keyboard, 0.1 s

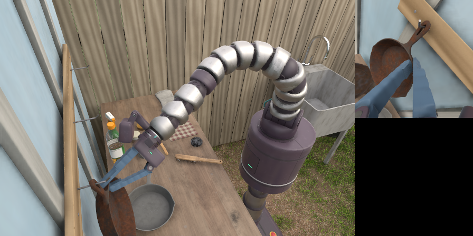R -211 604 397, -68 36 -64, -65 -69 30, 5. Camera 1967, 0 65 76, 100 0 0

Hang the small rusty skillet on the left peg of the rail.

> j1 x5
